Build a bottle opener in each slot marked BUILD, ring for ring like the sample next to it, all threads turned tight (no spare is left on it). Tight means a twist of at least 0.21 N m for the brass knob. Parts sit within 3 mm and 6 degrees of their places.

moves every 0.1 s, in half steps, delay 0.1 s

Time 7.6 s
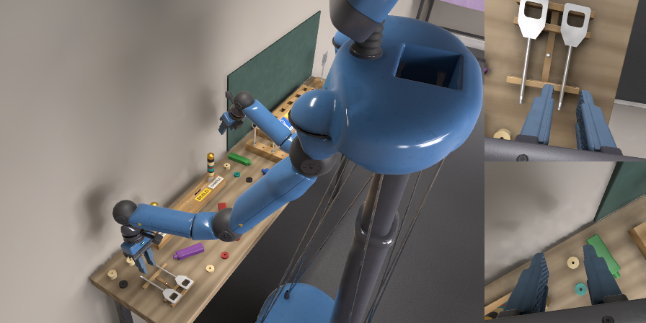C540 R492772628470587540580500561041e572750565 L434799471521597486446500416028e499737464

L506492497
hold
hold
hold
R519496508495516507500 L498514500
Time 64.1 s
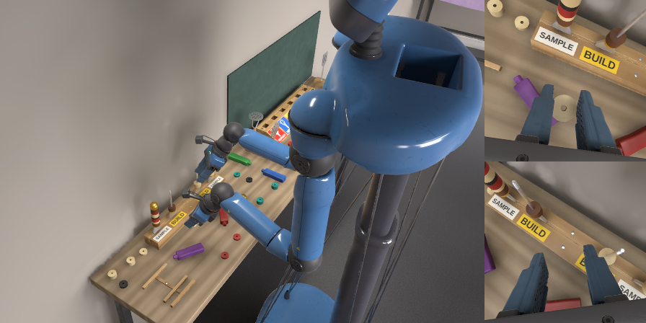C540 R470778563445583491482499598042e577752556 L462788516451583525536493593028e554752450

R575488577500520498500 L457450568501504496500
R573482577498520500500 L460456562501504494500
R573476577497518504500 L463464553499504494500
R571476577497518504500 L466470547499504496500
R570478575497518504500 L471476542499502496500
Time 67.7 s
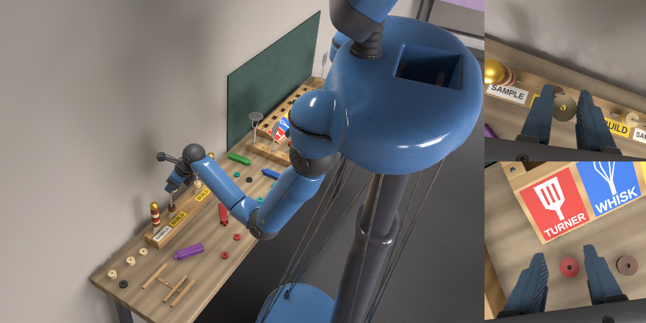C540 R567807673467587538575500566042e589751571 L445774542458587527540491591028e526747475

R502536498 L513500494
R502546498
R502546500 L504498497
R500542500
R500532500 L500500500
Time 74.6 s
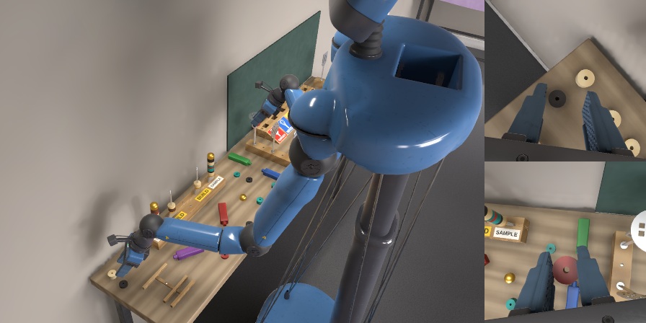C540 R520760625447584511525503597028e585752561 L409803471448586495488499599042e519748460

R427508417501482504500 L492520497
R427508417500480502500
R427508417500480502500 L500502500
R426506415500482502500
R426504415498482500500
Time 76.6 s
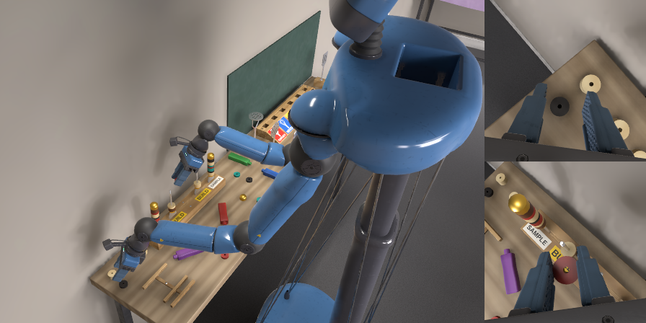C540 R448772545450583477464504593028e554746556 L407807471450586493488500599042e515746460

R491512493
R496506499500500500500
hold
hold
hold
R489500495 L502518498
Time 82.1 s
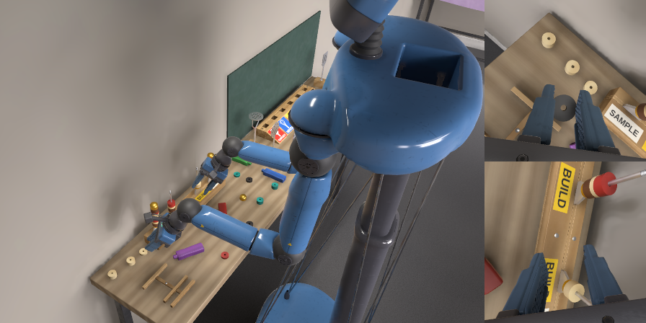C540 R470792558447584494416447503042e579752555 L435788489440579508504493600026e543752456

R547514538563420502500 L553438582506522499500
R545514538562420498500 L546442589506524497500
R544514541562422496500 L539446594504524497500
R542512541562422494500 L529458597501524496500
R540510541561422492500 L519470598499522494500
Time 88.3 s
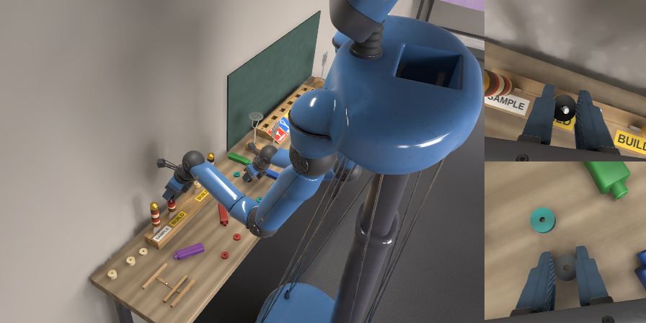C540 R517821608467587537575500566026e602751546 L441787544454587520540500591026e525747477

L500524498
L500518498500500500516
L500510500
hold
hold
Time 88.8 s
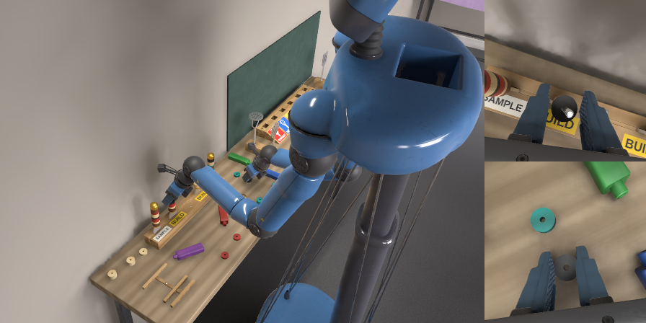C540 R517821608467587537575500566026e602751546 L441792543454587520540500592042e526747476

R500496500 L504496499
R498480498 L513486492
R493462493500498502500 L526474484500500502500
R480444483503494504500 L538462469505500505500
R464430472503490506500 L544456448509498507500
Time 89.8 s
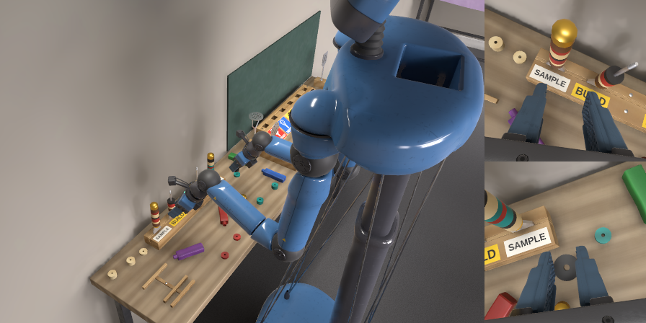C540 R500795596456584532564504577026e601752550 L449783518445581521530496595042e543752459

R431442451494482501500 L432536426500478502500
R433446452494484501500 L423538437498478500500
R438450456496486501500 L416536446498480498500
R442456461496488501500 L414536459497484496500
R449462466496488501500 L415536469497486494500
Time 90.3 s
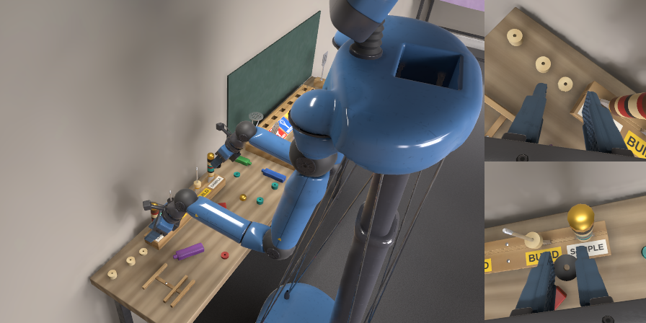C540 R482780583452585522552508585026e587753555 L428793500442581509511496599042e536752461

R454470470498490500500 L424534476497488492500
R458478475498492498500 L437532482495492493500
R465484480 L454532488495496493500
R472492486500496500500 L467528492497496492500
R481500492 L481524494499498494500
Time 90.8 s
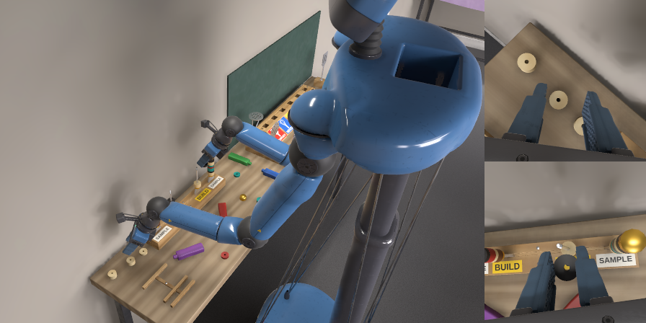C540 R469773575451586516545509589026e572751556 L410804494449586501502500600042e515745467

R488506500 L492518497499500496500
R496506501 L500510500
hold
hold
L500498500
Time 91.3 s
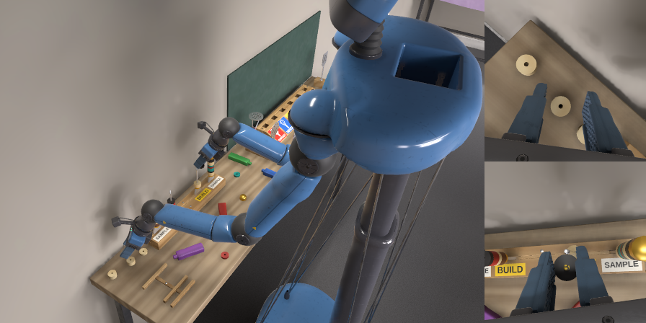C540 R468774575451586516545509589026e571751557 L409807494450587501502500600042e513744467

R498500502 L500502500
R491502505 L500518500
R483502508498500498500 L502536500
R481502509 L502544500
R485504506 L500546500
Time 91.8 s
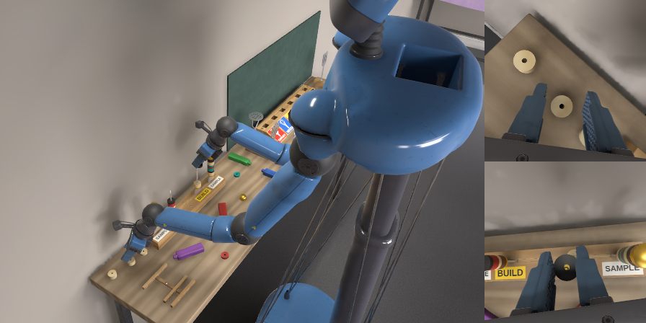C540 R465775577452586515545509589026e569750557 L409812494450587501502500600042e512744467

R490506503 L500542500
R496506503 L502532500
R500510500 L502516500
R502514500
R502516502 L500500500
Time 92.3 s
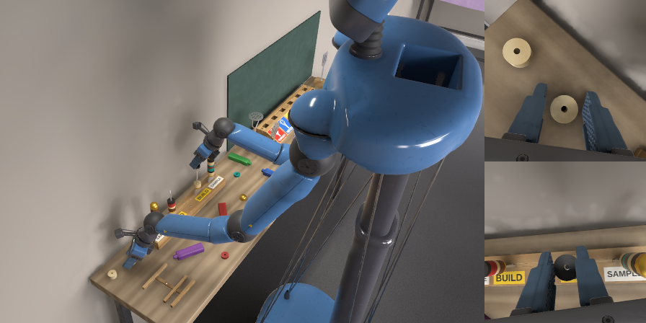C540 R463777577452586515545509589026e567750557 L409821494450587501502500600042e510743468

R503516504
R502516502
R502514500
R500508500
hold
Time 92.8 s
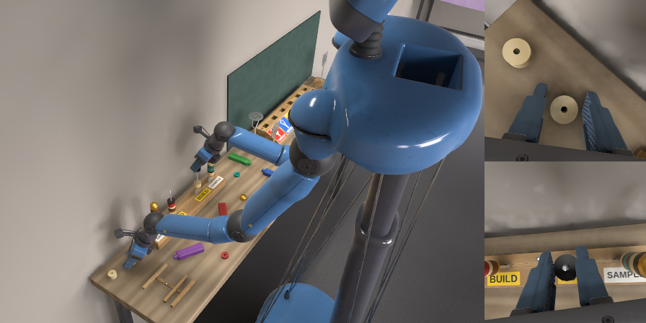C540 R464781578452586515545509589026e569750557 L409821494450587501502500600042e509743468

hold
L502500500500500500460
L502500500500500500460
L500498500500500500460
L500498500500500500465
hold
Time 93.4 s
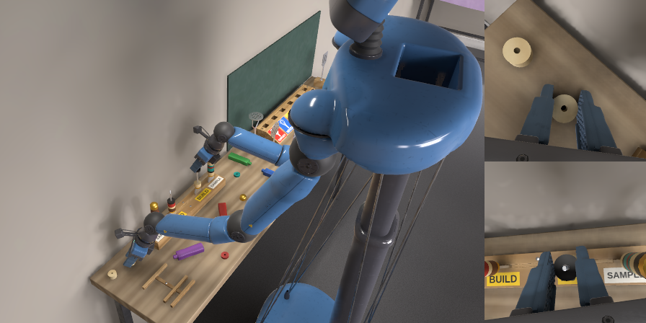C540 R464782578452586515545509589026e569750557 L409821494450587501502500600028e510743468

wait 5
R500506498506500497500
R500514498511500494500
R499532496511500494500
R499548496509500495500
R500552498
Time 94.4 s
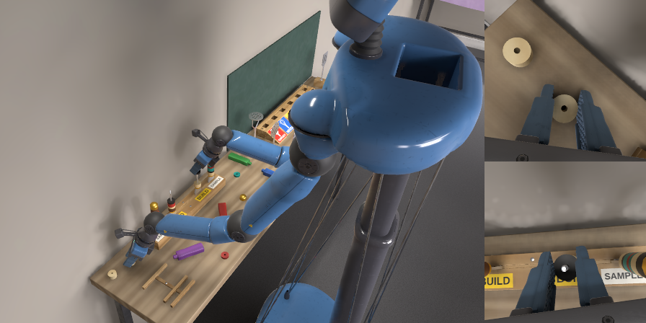C540 R463786577455587521545502589026e568750557 L409821494450587501502500600028e510743468

R500548500
R500538502
R500524500500500500516
R502510500
hold
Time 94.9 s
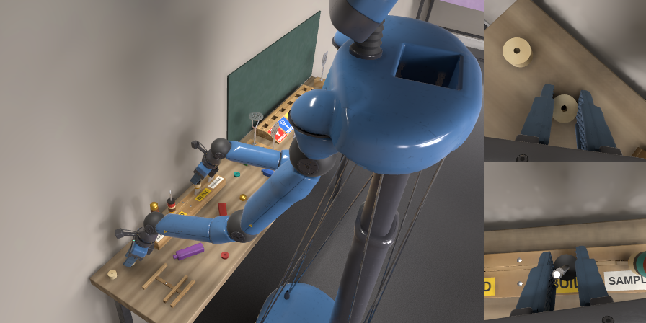C540 R463797577456587523545500589027e569750556 L409821494450587501502500600028e510743468

hold
R502498498 L500496500
R515488494 L502478502
R535476487 L508458503500500502500
R560472484501498504500 L523438507503502510500
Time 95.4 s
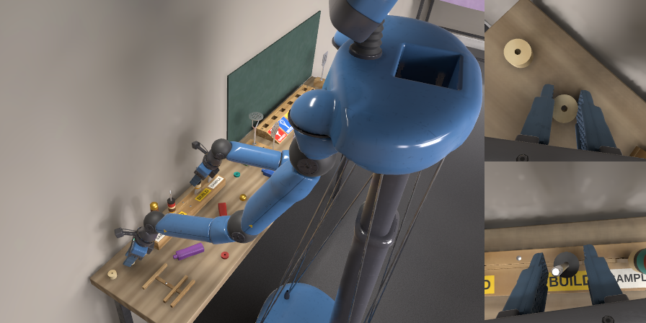C540 R465797577456587523545500589042e570751556 L409819494450587501502500600028e511743468

R583476485501498508500 L544424510506504515500
R599488489501498510500 L563422518506506513500
R608500494501498508500 L576426522505508509500
R609512500501500504500 L579432530505510505500
R605522504500502502500 L577434536504514503500
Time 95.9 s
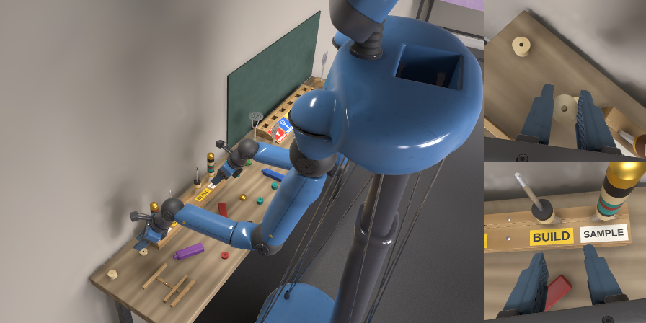C540 R488792573450584522544502590042e596752554 L423799498442581507506496600028e530750462

R602528507500502500500 L572434543504516501500
R598530505499502496500 L565432550504516499500
R589530504499504494500 L560430557504518497500
R579528504499506494500 L555430563504520497500
R563528504499504494500 L544438571502520498500
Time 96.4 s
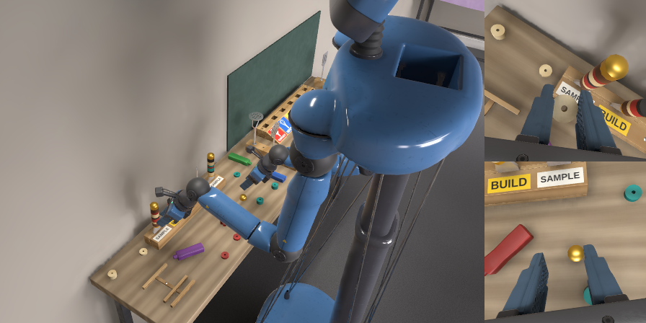C540 R518800575452585523546501589042e626744549 L444778512443580520523492597028e542752459

R545528504499502494500 L532450576501520496500
R527526503499502494500 L516470579499518494500
R512520500 L502486576497514492500
R504510501 L492498566495510491500
L489508554493508491500
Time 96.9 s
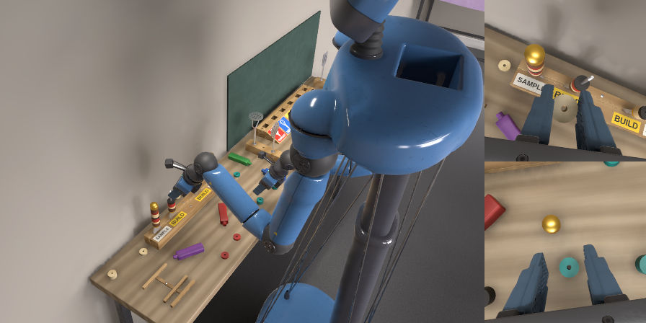C540 R527806575456587524548500588042e630742547 L450769531450582527537491593028e535751466

R500500500 L489516540495506493500
L489518526497502494500
L492516515497500496500
L493512507
L496508501
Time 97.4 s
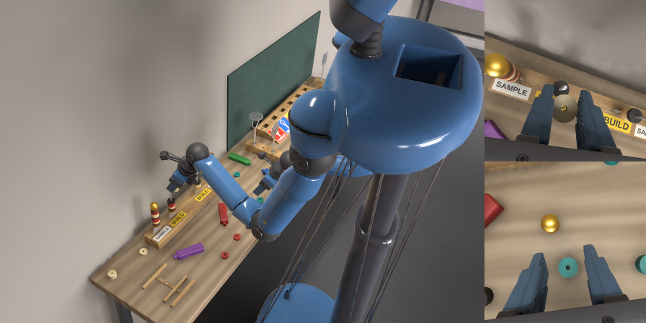C540 R527807575456587524548500588042e630742547 L447773541457587525540493591028e527748474

hold
L500500500
hold
R500504500
R500518498 L491500505500502498500
R499534496 L481504509
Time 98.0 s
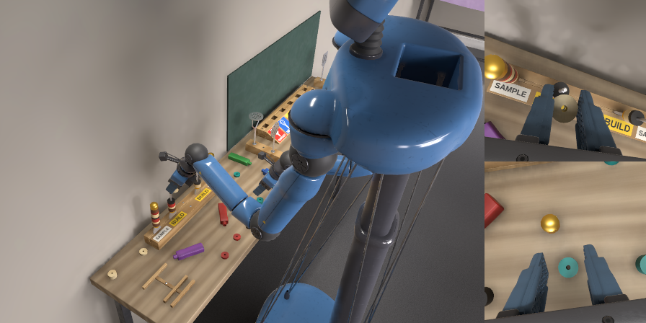C540 R527807575456587524548500588042e630743547 L446774541457587525540493591028e526747475

R500544498 L479506509
R500548498 L483506508
R502542498 L489506506
R502534500 L496506503
R500518500 L500510500
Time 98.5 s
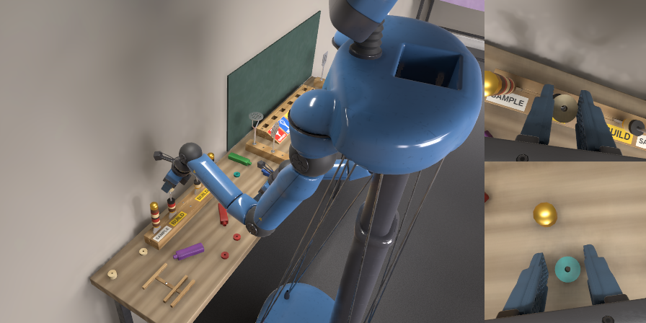C540 R527819575456587524548500588042e627744548 L441776543458587525541493591028e523746477

L500514500
L500516498
L499516496
L498516498
L498514500
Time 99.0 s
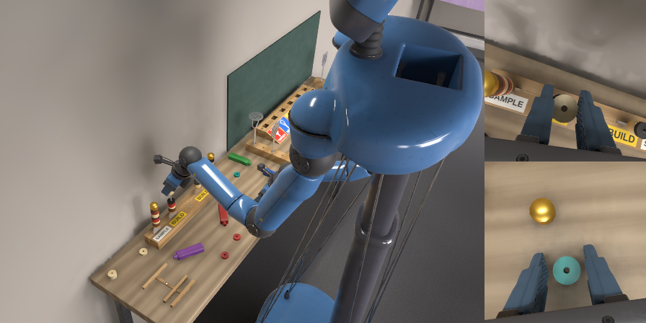C540 R527821575456587524548500588042e627744548 L441780543458587525541493591028e524746476

L500508500
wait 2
R502500500500500500460
R500500500500500500460
R500500500500500500460
hold
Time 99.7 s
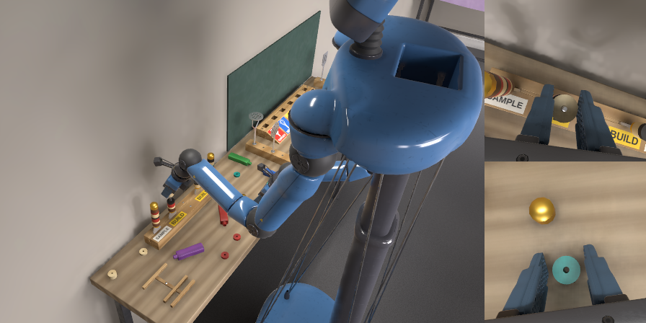C540 R527821575456587524548500588042e627744548 L441782543458587525541493591028e524747476

R500500500500500500464
hold
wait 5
L502506502495500505500
L502514502491500507500
L502524502493500505500
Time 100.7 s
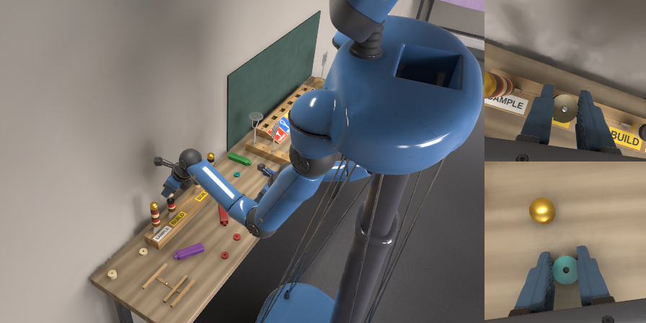C540 R527821575456587524548500588027e627744548 L441782543457587524541495591028e524747476

L500530502494500503500
L500528500
L500520500500498500514
L500510500
hold
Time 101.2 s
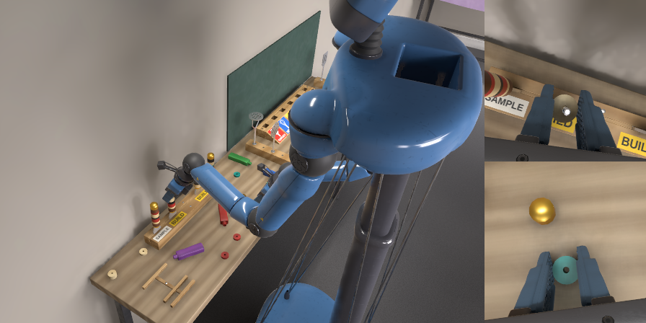C540 R527821575456587524548500588027e627744548 L441789544454587520540500592028e525747477

hold
R500496500 L504498497
R498480498 L513490492
R492460499 L528480486
R472442500501500504500 L547476474503502504500
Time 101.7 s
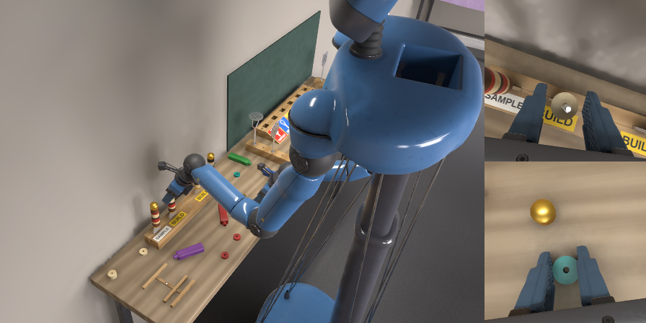C540 R527819575456587524548500588027e627744548 L442789543454587520540500592042e526747476

R454428500501498508500 L562480462505502505500
R437424498501498508500 L572494450507504505500
R427426497499498508500 L575508444507504507500
R419430499 L575520442505504505500
R417436499496500503500 L573528442
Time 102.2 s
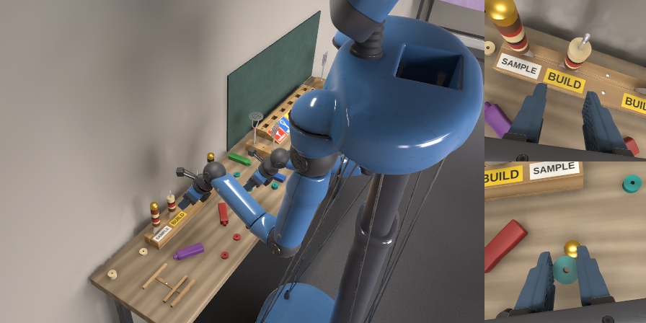C540 R511798574451584523547503588027e617748551 L462786530450583526543498590042e547753456

R415438499496500503500 L571534442500502500500
R417440501496498501500 L571538442500504500500
R421446500 L567538445498504498500
R425450500498498498500 L564538447496504497500
R431456499498498498500 L557536454495504495500
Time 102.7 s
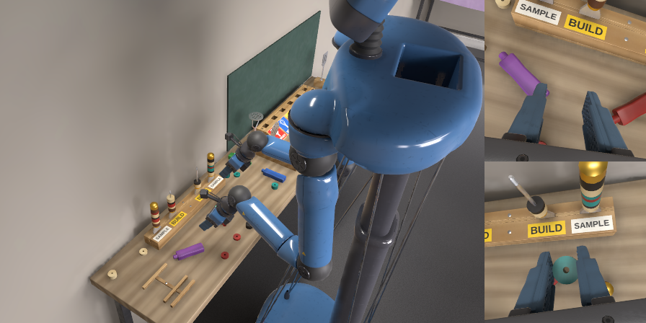C540 R490784574450584520546506589027e597752554 L480795515451583527545498589042e561751440

R437464500498498498500 L547536461495504495500
R444472501498500498500 L537532471496502497500
R452478502498500498500 L527528478496502497500
R460486503 L516524486
R468494502500500498500 L507518493
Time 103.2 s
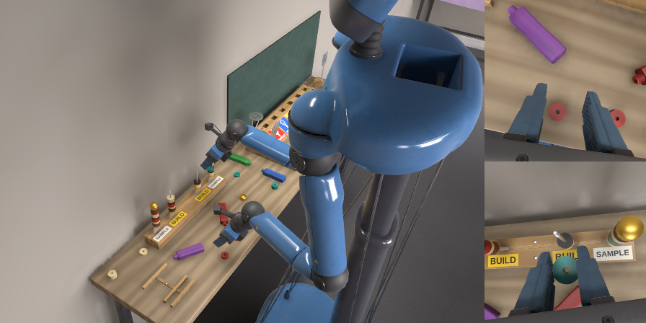C540 R473774574451585518545507589027e576752556 L492804506455586525548500588042e569747430

R478502503 L504510497500500498500
R486506504
R494506503
hold
hold
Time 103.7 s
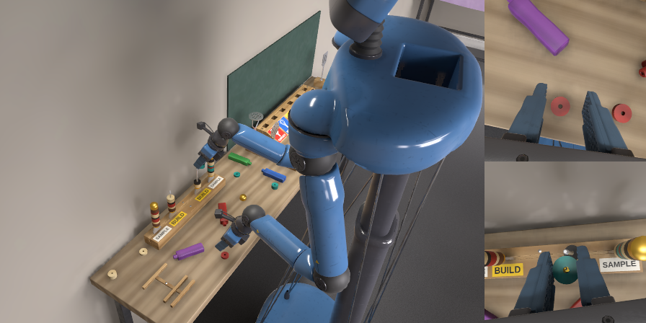C540 R468775575452586518545507589027e571751556 L493807505456587524548500588042e570747430

hold
R490500503 L500518500
R481502509 L502538500
R479502511500500498500 L502546500
R483502508 L502546500
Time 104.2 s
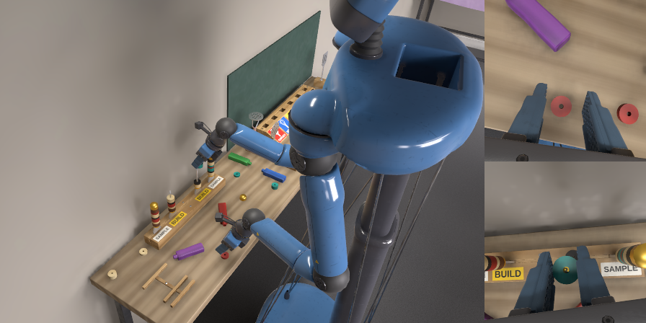C540 R465775576452586518545507589027e569750557 L493812505456587524548500588042e569747430

R491504505 L500542500
R496508503 L500532500
R500510500 L502516500
R502514500 L502504500
R502516502
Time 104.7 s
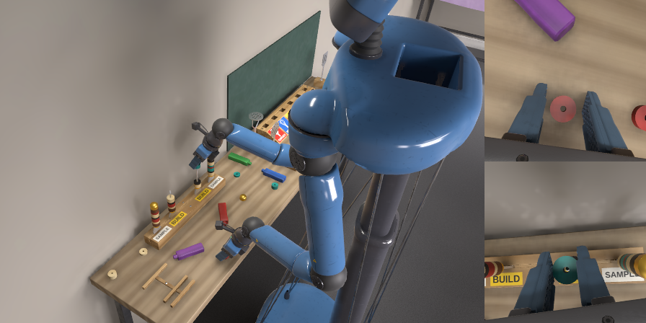C540 R463777577453586518545506589027e566750557 L493821505456587524548500588042e568748431

R503516504
R500516502
R500514500
R500508500
hold
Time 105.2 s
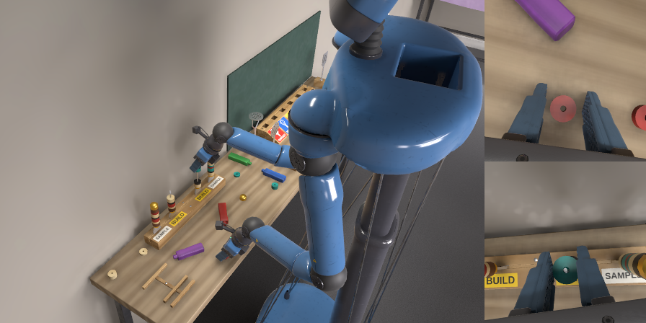C540 R463782578453586518545506589027e568750557 L493821505456587524548500588042e568748431

R502500500
L500500500500500500460
L500500500500500500460
L500500500500500500460
hold
hold
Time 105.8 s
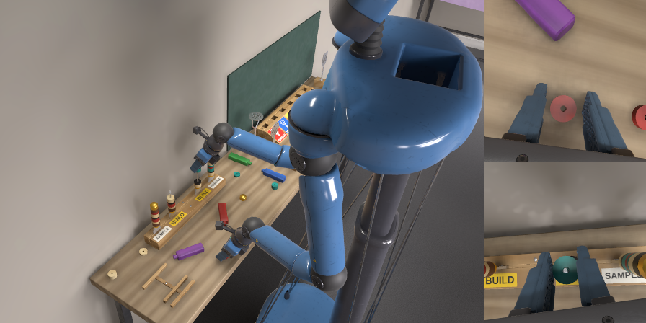C540 R463782578453586518545506589027e568750557 L493821505456587524548500588042e568748431

L500500500500500500468
hold
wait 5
R498506498504500497500
R497514496509500495500
R497530496509500495500
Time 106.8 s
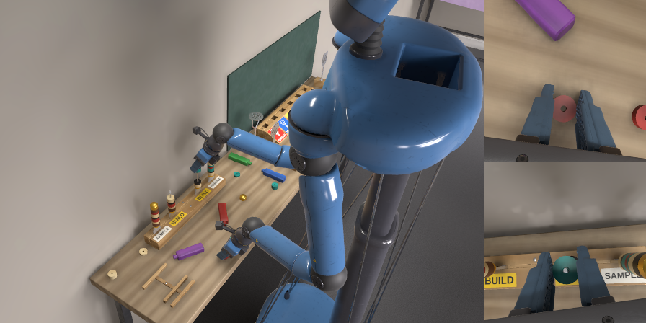C540 R463783577454587520545504589027e567750557 L493821505456587524548500588028e568748432

R500546498
R500546500
R500538500
R502528500
R502520500500500500514
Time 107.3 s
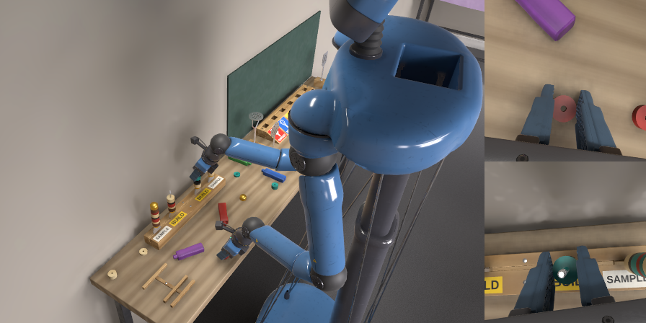C540 R463793577456587522545500589027e568750556 L493821505456587524548500588028e568748431

R500510500
hold
hold
hold
hold
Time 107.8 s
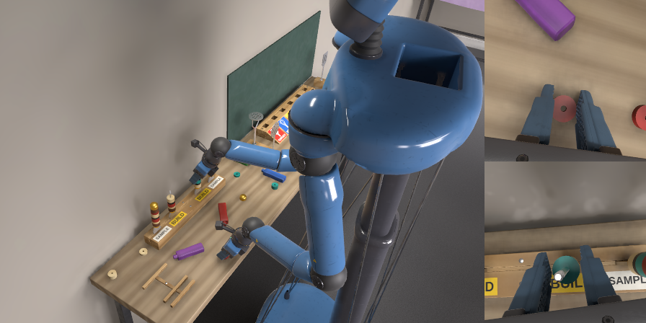C540 R463795577456587522545500589041e568750556 L493821505456587524548500588028e568748432

R502498500 L500496500
R513488494 L499480504
R529476490 L497462510500500502500
R549466490500502502500 L492444529504502503500
R566464497503506504500 L484432550507506505500
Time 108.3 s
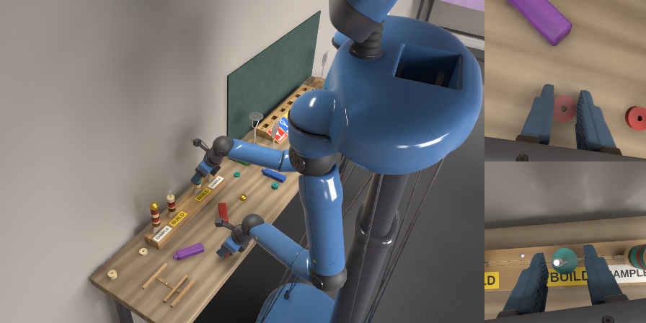C540 R466793576456587522545500589041e571751556 L492816506456586524548500588028e568747431

R580476522503514504500 L477428568509506505500
R583492548502522502500 L472432578511506505500
R573508567500522500500 L471438583508508503500
R565516576500518498500 L469442585506508499500
R559522583500518498500 L469444587506508499500
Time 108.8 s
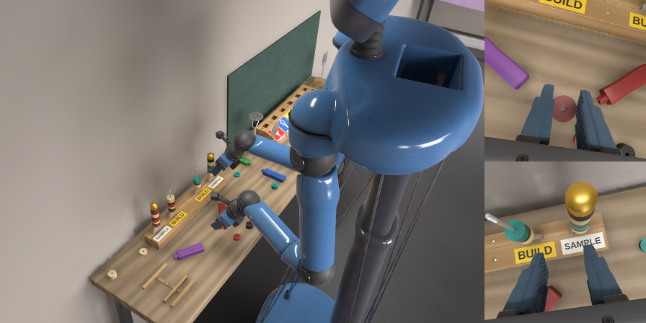C540 R486788584457585530557500582041e589753554 L486798524454582534553495584028e560751439

R551524584500518500500 L469448587504506497500
R547528581500516500500 L469448585502506498500
R542532575500514498500 L471448585501508496500
R533536566500514498500 L473454582501506496500
R521538554502514500500 L472460576499506496500
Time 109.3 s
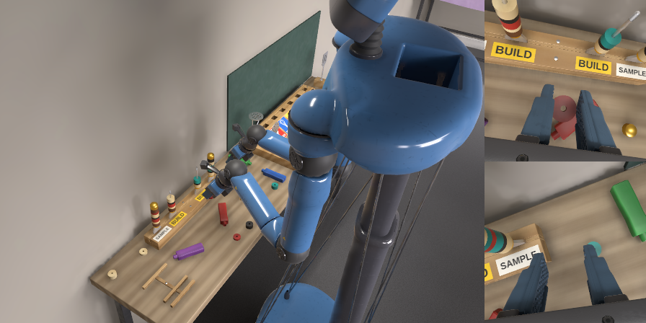C540 R501796607463586535569501572041e594752552 L478783548459582539559491580028e545752460

R511540537502510500500 L473464568499506496500
R505536524500506498500 L476470560497504496500
R502526512 L479476553497502496500
R499518504500502498500 L482482547497502496500
R500510502 L485488538498502498500
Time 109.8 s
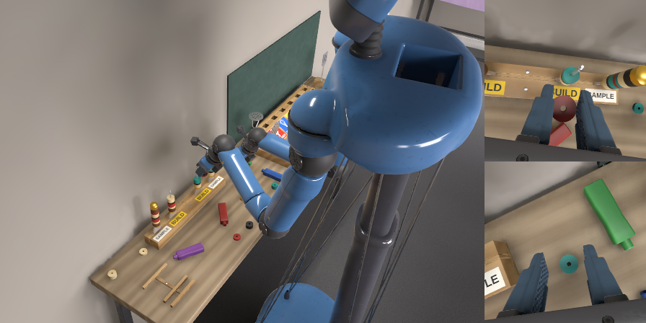C540 R504806616467586538575500566041e592753553 L471774567464584539562490578028e533748479

L486496530498502498500
L490504519
L493508509
L496506503500500500500
hold
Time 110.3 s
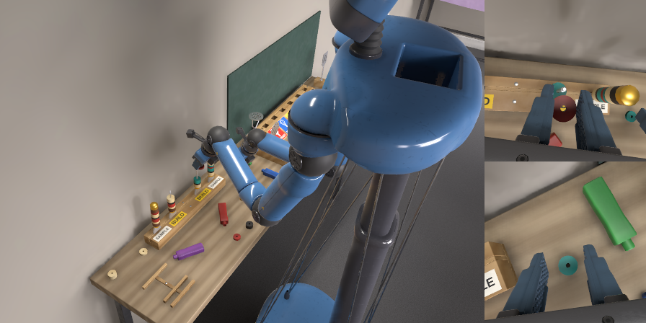C540 R504807617467587538575500566041e591753553 L467774574465586538562491578028e529745486

hold
R498518500 L493500507
R496536501 L484502514
R496544501 L482504516
R498546500 L485506512
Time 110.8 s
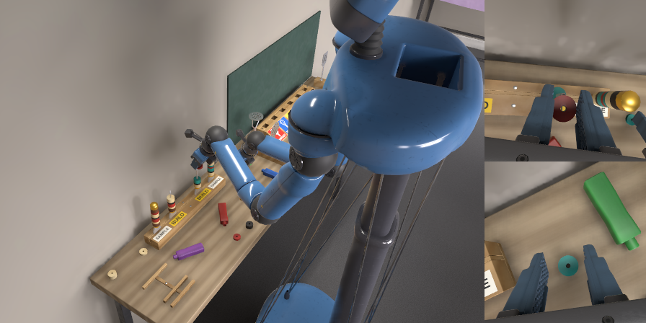C540 R503812617468587538575500566041e590753554 L465775576465586538562491578028e527743489

R498542500 L493506507
R500532498 L498506502
R500516498 L500510500
L500514500
R500500500 L500516498
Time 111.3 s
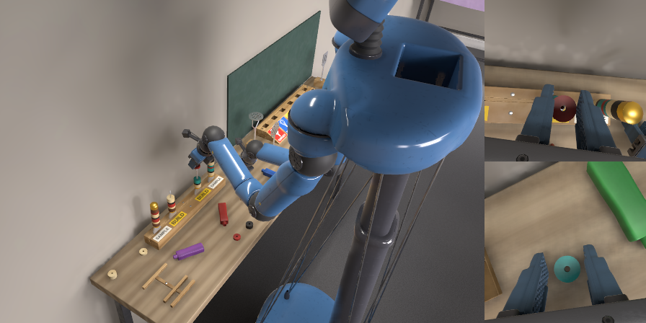C540 R503821617468587538575499566041e589753554 L463777578465586538562491578028e526743489

L497518496
L498516498
L500514500
hold
L500502498
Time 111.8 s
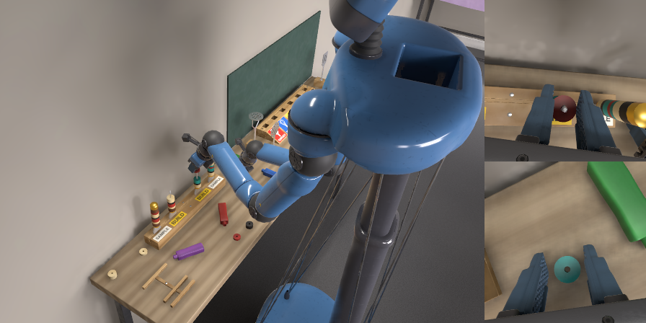C540 R503821617468587538575499566041e589753554 L463781577465586538562491578028e526743489

hold
R500498500500500500460
hold
hold
hold
hold
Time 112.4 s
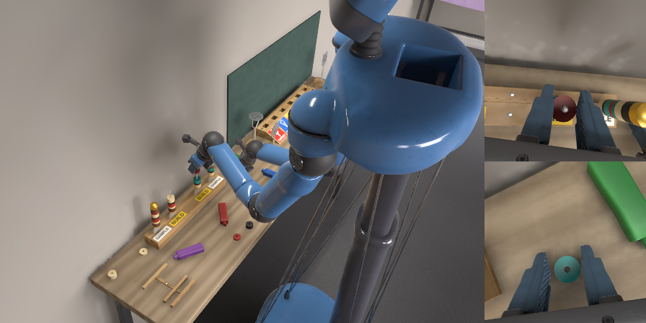C540 R503821617468587538575499566028e589753554 L463782577465586538562491578028e526743488

hold
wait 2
L502504502494500503500
L503508504491500505500
L503518504491500507500
L502528502491500507500
